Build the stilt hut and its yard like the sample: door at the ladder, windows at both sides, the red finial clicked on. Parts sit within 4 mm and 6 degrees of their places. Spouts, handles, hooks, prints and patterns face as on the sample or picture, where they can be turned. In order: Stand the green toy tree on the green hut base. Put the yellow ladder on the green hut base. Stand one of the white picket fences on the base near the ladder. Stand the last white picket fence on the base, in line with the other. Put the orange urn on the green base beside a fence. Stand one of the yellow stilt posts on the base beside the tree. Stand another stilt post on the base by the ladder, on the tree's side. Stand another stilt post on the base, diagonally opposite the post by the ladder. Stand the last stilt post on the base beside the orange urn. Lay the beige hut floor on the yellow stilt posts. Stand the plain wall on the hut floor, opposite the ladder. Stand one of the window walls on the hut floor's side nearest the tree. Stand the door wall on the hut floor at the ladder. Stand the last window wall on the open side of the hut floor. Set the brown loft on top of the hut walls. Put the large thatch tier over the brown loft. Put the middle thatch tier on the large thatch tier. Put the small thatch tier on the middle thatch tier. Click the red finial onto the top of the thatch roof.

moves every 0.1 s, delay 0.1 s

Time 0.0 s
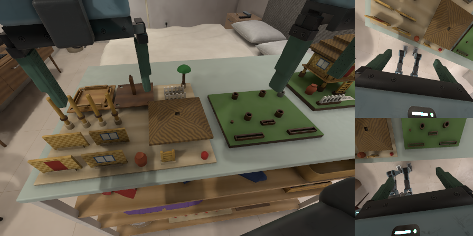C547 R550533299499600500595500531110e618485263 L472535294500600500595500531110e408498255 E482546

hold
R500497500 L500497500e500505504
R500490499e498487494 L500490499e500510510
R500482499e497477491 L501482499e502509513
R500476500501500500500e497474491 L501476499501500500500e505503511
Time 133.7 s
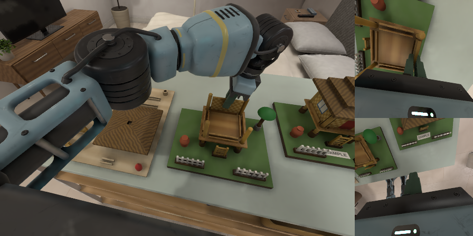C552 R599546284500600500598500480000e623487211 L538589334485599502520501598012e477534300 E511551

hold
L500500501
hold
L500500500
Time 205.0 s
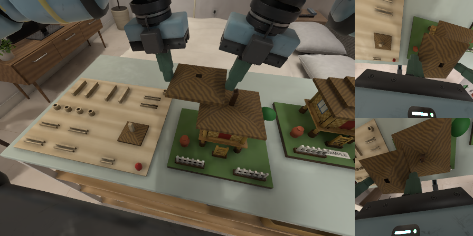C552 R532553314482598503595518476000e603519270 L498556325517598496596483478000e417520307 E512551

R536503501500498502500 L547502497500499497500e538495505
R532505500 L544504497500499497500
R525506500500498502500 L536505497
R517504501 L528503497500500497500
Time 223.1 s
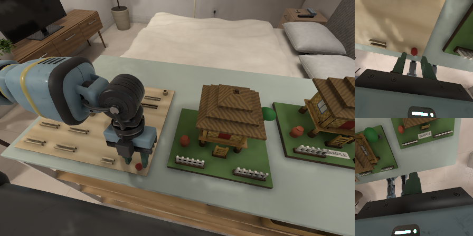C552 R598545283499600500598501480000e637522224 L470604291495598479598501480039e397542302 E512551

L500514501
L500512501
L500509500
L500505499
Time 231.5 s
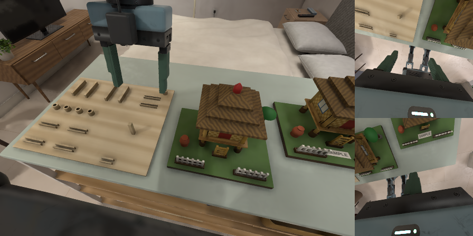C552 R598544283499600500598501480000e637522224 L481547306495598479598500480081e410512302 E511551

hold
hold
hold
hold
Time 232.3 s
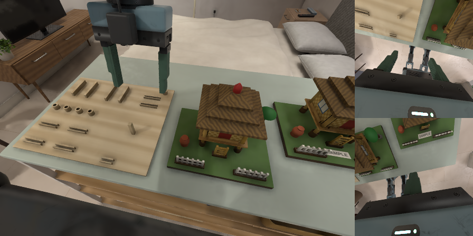C552 R598544283499600500598501480000e637522224 L481547306495598479598500480081e411512302 E512551

done
